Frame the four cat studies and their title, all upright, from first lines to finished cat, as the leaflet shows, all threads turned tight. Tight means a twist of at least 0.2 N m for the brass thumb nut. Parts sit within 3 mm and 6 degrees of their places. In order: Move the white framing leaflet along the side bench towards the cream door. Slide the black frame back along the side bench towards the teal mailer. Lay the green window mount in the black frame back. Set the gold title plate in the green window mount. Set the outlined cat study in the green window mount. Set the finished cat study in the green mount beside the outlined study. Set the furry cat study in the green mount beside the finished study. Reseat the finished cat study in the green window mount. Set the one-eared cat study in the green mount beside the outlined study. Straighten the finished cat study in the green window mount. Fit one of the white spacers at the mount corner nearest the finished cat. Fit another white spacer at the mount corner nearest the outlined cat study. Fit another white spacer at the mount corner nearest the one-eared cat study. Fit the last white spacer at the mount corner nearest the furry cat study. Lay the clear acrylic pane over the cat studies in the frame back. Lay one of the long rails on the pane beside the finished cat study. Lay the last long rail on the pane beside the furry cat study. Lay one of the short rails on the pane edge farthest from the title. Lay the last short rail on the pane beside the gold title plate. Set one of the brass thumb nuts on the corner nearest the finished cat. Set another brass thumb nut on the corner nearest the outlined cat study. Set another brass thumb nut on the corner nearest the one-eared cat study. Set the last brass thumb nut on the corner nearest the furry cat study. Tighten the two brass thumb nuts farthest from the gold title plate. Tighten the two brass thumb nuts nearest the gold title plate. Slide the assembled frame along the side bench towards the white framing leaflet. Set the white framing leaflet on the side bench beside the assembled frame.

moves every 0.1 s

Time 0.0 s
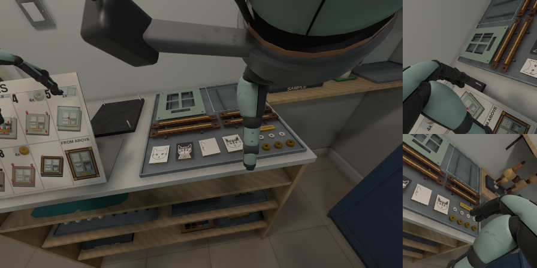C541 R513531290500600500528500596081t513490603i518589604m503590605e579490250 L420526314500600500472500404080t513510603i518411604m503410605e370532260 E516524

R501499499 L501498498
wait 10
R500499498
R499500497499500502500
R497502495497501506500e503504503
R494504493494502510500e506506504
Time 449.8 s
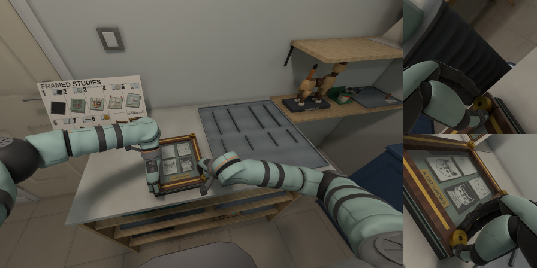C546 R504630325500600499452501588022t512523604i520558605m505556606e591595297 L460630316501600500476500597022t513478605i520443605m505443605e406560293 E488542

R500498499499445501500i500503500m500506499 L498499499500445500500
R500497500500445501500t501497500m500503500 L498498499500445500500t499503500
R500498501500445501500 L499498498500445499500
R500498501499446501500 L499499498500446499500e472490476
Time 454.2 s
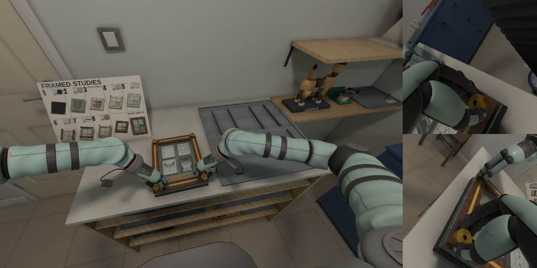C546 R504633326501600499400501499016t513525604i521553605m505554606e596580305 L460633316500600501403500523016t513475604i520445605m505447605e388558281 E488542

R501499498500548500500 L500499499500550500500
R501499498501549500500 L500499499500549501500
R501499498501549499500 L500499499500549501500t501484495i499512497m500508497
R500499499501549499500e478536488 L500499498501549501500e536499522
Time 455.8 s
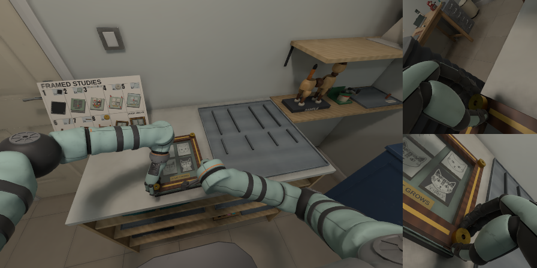C546 R504632326499600500499500600020t514523604i521555605m505555606e576610290 L460633316501600499525501597020t513477604i521443606m504446606e417561297 E488542

R500495499500480499500t499499500i500502500m500502500 L499495499501479500500t500502500i500497500m500498500
R500491499500460499500t499497500i500504500m500504500 L499492499501458500500t500504500i500495500m500496500e476494492
R500492499500448500500t499494500i499506500m500506500 L500492499500447500500t500506500i499495499m500493499
R500495499500444500500t499495500i499504500 L500495499500445500500t500504500i499497499m501494499
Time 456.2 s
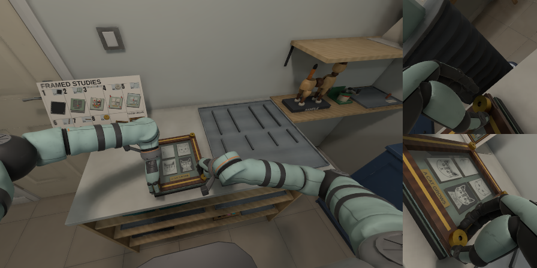C546 R504630325500600500441500581029t514519604i521560605m505560606e590596297 L460630316500600500463499593030t513481604i520438606m505440605e408559294 E488542

R500497499499443500500 L499498498500444500500i499500499m501496500
R500498499499444500500m500501500 L498499498500444499500e461498474
R500498500500444501500 L499498499500444499500
R500497501500445501500e492479517 L499498499500444499500
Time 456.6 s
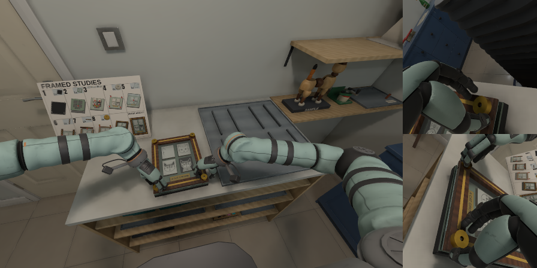C546 R505631325501600500402501520032t513517604i520561605m506562606e597580303 L460630316499600500411499545032t513482604i520438605m505438605e392558284 E488542

R500497501499449501500 L500499499501447499500
R499498500499453501500 L500499499501452500500e487473490
R500498499500457501500 L500498499501457499500
R500498499500463500500 L501497497500464498500e498480498
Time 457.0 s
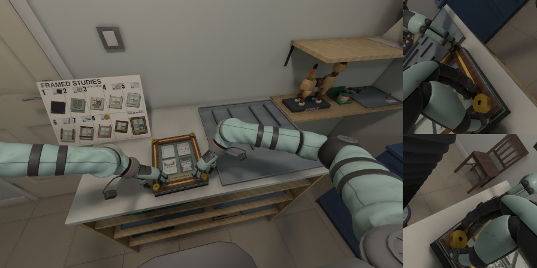C546 R505630325500600500416500445032t513517604i520561605m506562606e589577310 L460630316499600501405499468032t513483604i520438605m505438605e386546279 E488542

R500498499500468500500 L503497496499470498500e489513488
R499499499500471500500 L502499497500471499500e485537481
R499499498500468499500 L499499499501466500500
R499498498500457499500 L499499500501456501500
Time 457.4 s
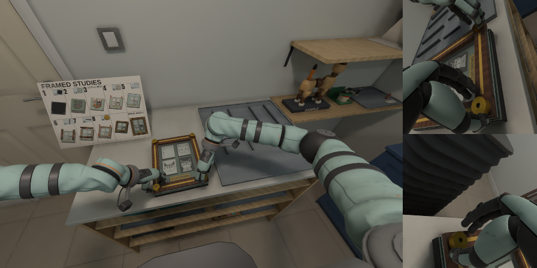C546 R505630326500600500446500416032t513517604i520561605m506562606e578576315 L460631315499600499426499433032t513483604i520438605m505438605e381557273 E488542

R500499499500449500500 L500498500501448500500
R500499500501446500500 L501498501501444500500
R500499500501445499500 L501499500501444500500
R501501499501445499500 L502501499501445501500e536533521
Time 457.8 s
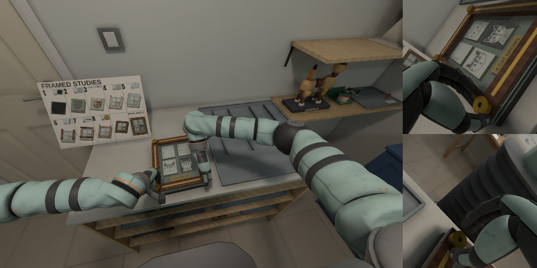C546 R504631326500600500533500406032t513517604i520561605m506562606e561572320 L460631316501600499509499400032t513483604i520438605m505438605e388574274 E488542

R501503499501454499500 L502502499500454501500
R501501499501475499500 L502501499500475502500
hold
hold
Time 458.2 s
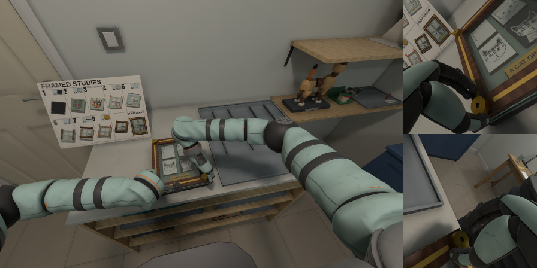C546 R504631326501600500562500422032t513517604i520561605m506562606e554571321 L460631316500600500540500408032t513483604i520438605m505438605e397581279 E488542

R499501498t500502500i500498500m500497500 L500501498500501500500t500498500i500501500m500502500
R499503498500502500500t500505500i500494500m500494500 L500503498500502500500t500495500i500504500m500505500
R500502499500503500500 L500502499500503500500i500504500m500505500
R500501499t500504500i500494500m500494500 L501501499500503500500t500495500i500504500m500505500
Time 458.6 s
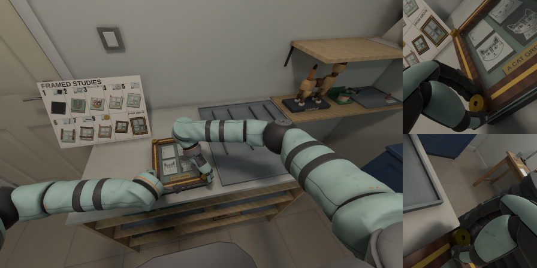C546 R504632326501600500560500420024t513520604i520557606m505557606e553572320 L460633315500600500538500407025t513479604i520441605m505442605e396581279 E488542

R501500499501503500500t499504500i500494500m500494500 L501499499501503500500t500496500i500504500m500505500
R501499499500505500500i500499500m500494500 L501499498500504500500t500498500i500504500m500505500
R500499499500506500500t500501500i499498499m500498499 L500499499500505500500t500501500i500504500m500501500
R500499500500509500500t501509497i499495498m500495497 L500499499500509500500t500496499i500501500m500503499
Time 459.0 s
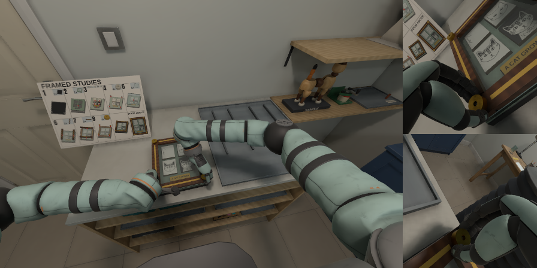C546 R504633325501600500553500415020t512522605i520554605m506554606e554572320 L460633316500600500530500405020t513478605i520445605m505445606e395581278 E488542

R501499500500524501500t502518494i498490497m499491495 L500499499500525500500t501486496i499505498m500507497
R500499499500540501500t503523492i498487496m499487494 L500500499500541500500t502478492i499509497m499510496e473475487
R500498499500548500500i498488496 L500499499500548500500t501476491i499510497m499511495
R500498499500549500500m499486494 L500499499500549500500
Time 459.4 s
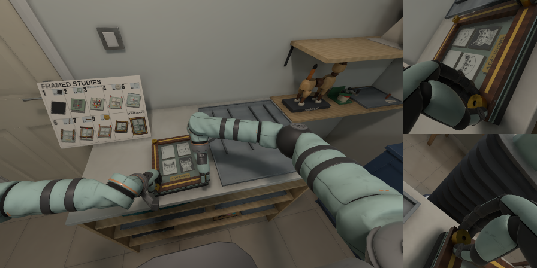C546 R504633325501600500496500400016t512524604i521552605m505553605e563575319 L460633315499600500471500404016t515474604i520446605m504446605e385572274 E488542

R500499499500549500500t504523491m499489495 L500499499500549500500t500478492
R501498499500547500500 L500499499499548500500e494460505
R501498499500540501500 L500499499499541499500t499479492m500511496
R501498499500532501500 L501499499500533499500e512461519
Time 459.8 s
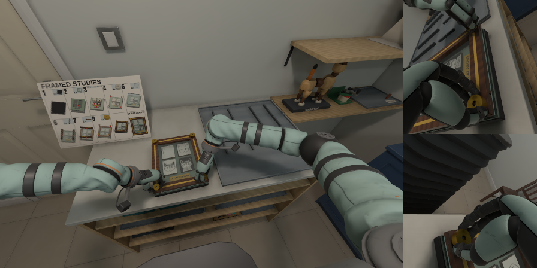C546 R504633325501600499441500419016t512524604i521552605m504552605e579578314 L460633315499600500422499437015t515474604i520446605m504446605e382556274 E488542

R501498499500529500500 L501499498500530499500
R501498498500526500500 L500499499500527500500t499481493i499508498m501510496e525460525
R501498498500523500500 L500499501501522501500t500479491i499509497m501512495
R501498498500521500500 L500499500501520501500t499481493i498508498m501510496
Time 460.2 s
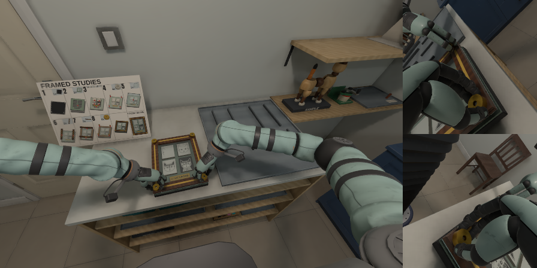C546 R504633325501600499414500449015t511525604i521553605m504553605e587579310 L460633315500600500404500472015t515475604i520446605m505446605e388542282 E488542

R500498498500520500500t506522492i497488496e512504491 L500499499500521500500t498478491i498509497m500511496
R500498498500520500500 L500499499500522500500
R500499498501529500500 L500499499500531500500
R501499498501541499500 L501499499500542500500t497479492
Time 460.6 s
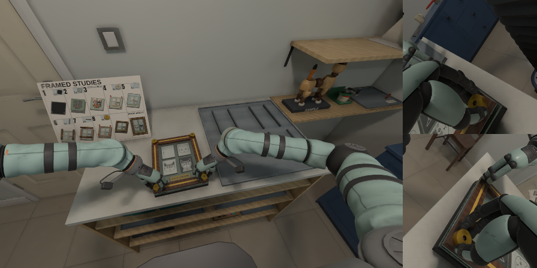C546 R504633326501600500400500492015t511525604i521553605m504553605e594580306 L460633316500600500401500517015t515474604i520446605m505446605e387553281 E488542

R501499498500547500500e513509487 L501499499500548500500e523518519
R501499498500548500500 L501499500500550500500
R501499498500549500500 L501499499500550501500
R500499498500550500500t508521492i497487495m501488495e487534486 L501499499501550501500e537503523
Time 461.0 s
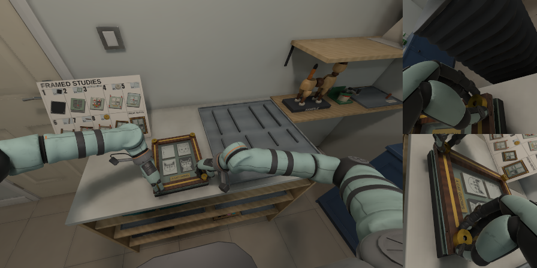C546 R504633325500600499420500560015t509525603i521553605m504553605e597586300 L460633315501600500438501578015t516474604i520446605m505447605e399559289 E488542

R500499498500550500500 L501499499501550501500
R501499498500550499500t511521492 L500499499500550501500t494479492
R500499497500549499500 L500499499500550501500
R500499497501548499500 L500499499501549501500t491479491e531498512
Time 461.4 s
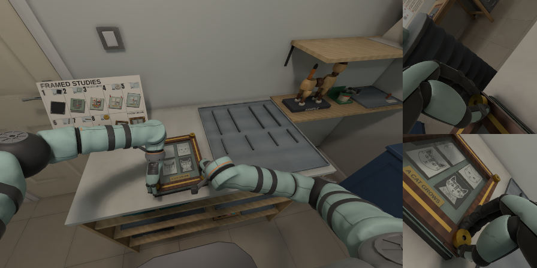C546 R504633325498600499482501598015t507526603i520552605m506554605e584602294 L460633315501600499506501600015t520474604i520445605m505447605e413559296 E488542

R500499497501533498500t514521492 L499499499501534501500
Lt488480491i499512496
R499498498500503499500 L499499499500504501500
Rt516522491 Lt486480491
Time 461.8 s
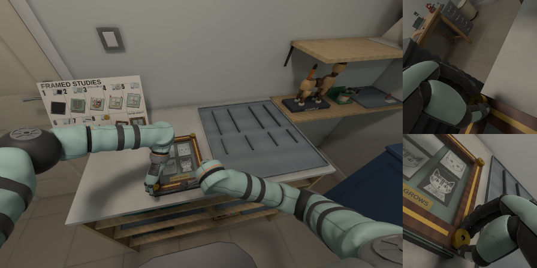C546 R504633325498600500502500600014t506526603i520552605m506552605e575610290 L460633316500600499527501596014t520473604i520445605m504448605e418558298 E488542

hold
Rt514519493i498489496m499491496 L500499499501501500500t491482493i499510497m500508496
R499499499500499499500t507508499i499495499m500496499 L500499499501500500500t495493498i500504499m500503499
R499498500500497499500t500499500i499500500m500501500 L500499499501498500500t500501500i500499500m500499500
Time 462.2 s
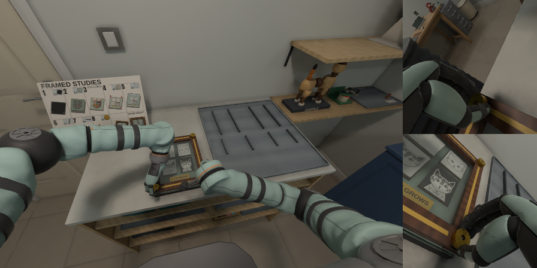C546 R504633325498600500501500600015t506525603i521553605m505552605e575610290 L460633316500600499526501597015t521474604i520444605m504448605e418558298 E488542

R499498500500496499500t500499500i499501500 L500498499501496500500
R499498499500494499500t500499500i500502500m500502500 L500498499500495500500t499502500i500498500m500498500
R499494499500480500500t501498500i500503500m500502500 L499495499500481500500t499502500i500498500m500497500
R500491499500463500500t502496500i500505500m500505500 L499491499500463500500t499505500i500495500m500495500
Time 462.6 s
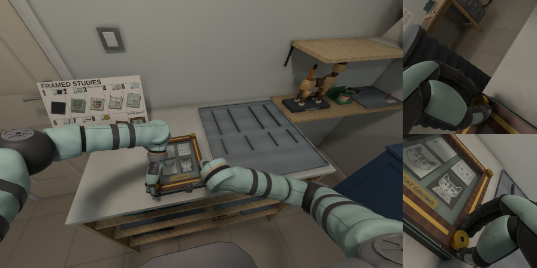C546 R504632325499600500485500599019t505523603i521555605m505554605e580606293 L460632316500600500511500599020t521476604i520442605m504445605e415558297 E488542

R501494499500454500500t505493501i500507500m500507500 L500494499500454500500t495507500m501493500
R500499499500452500500t505495501 L500500498500453499500t494506501i500498500e470501486
R500500500500467500500t505497501 L499501499500468499500t494503501
L499500499500487500500
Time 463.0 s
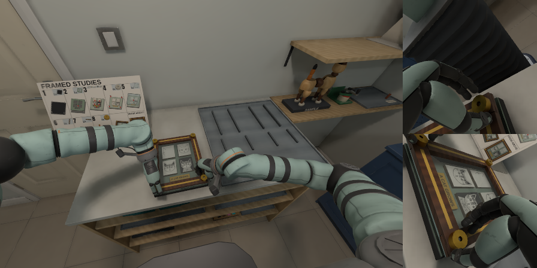C546 R504631325500600500430500571032t511517604i521562605m505561605e594591299 L460632316500600500450500587031t515483605i520439605m505438605e404558292 E488542

Lt498500500
Ri499500500 L500499499t498500500
Rt501503500i499498500m500498500 Lt499497500i500501500m500502500
R500501498500499500500t501506500i500495500m500495500 L499499499t499494500i500504500m500505500
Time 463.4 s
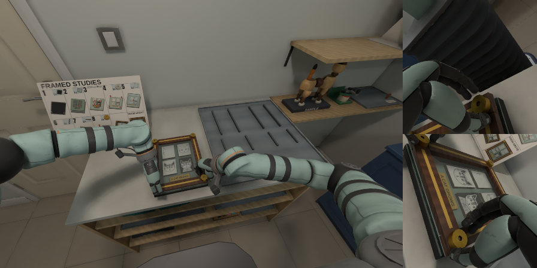C546 R504631325500600499430500571030t512518605i520561605m505560605e594591299 L460632316500600500450500586029t513481605i520439605m505439605e403558292 E488542

R499504498i500495500m500495500 L498501499501501500500i500504500
R499503498t500505500i500495500m500495500 L499501499501502500500t500495500i500504500m500505500
R500501498t500504500i500495500m500495500 Lt500495500i500504500m500505500
R500500499501501500500t500499500i500495500m500495500 L500499499i500504500m500505500
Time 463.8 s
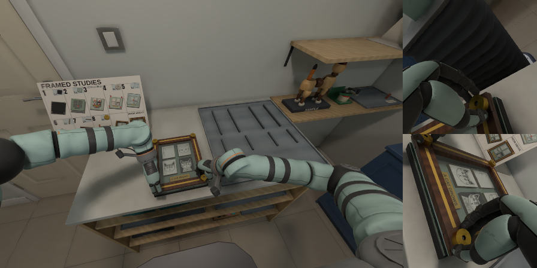C546 R504633325500600499429500570021t513522605i520556606m505555605e594592298 L460632316500600500451500587020t513477605i520443605m505444605e404558292 E488542

Rm500499500 L500499499500501500500t500497499i500501500m500501499
R500500499500501500500t501510497i499496498m500496498 Lt501485495i499506498m500506497
R501500499500502500500t502523493i498491497m499492496 L500499499500502500500t503474489i498511496m500511494
R501500499500504500500t504532487i498486495m499487494 L500499499500504500500t503470487i498515495m499514494
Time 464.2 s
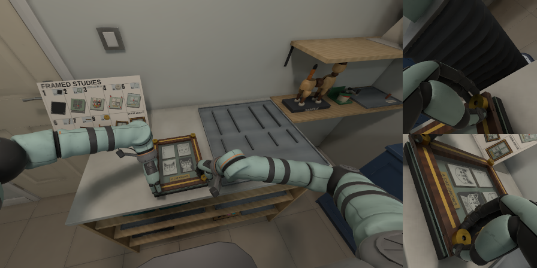C546 R504633325499600500431499572017t513524604i520553605m505553605e594592298 L460633316500600500453500588016t513474604i520444605m505445605e404558292 E488542

R500499499500506500500 L500499498500506500500t503472487
R500499499500510500500i498485495m500487494 L500499498500510500500t503472487m499514494
R500499500500515500500 L500499499500514500500
R500499500500517499500 L500499498500516500500
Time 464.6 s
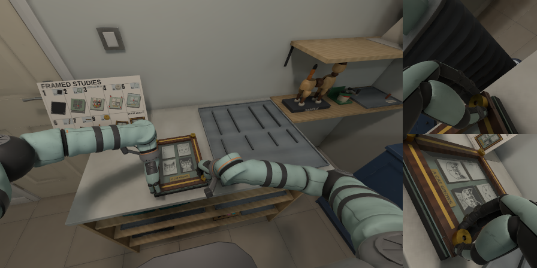C546 R504633325499600500442500581015t511525604i521552605m506553605e592596297 L460633316500600500466500594015t515474604i520445605m504446605e407559294 E488542

R500499499500517499500 L500499498500517500500
R500499499500516500500 L500499498500517500500
R501499500500517500500 L499499498501517500500t498472487
R501499500500517500500t510529487m499485493 L499498498501517501500
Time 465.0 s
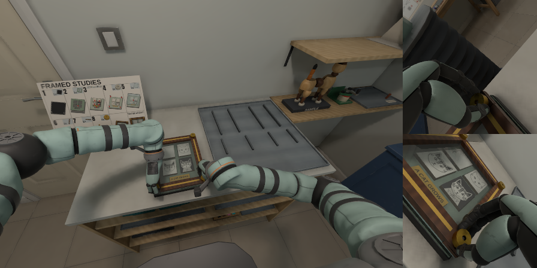C546 R504633325499600500464500593014t508525604i522552605m506553605e586601294 L460633316501600500490500600014t519473604i520445605m503448604e411559296 E488542

R500499499500517499500 L498498498500517501500
R499499499500517499500 L498499498500517500500t494473487i498515494m502510495
R499499499500516500500t512529487i496486494 L497498498500517500500t492473487i498516494
R499499499500511500500 L497498498500512500500
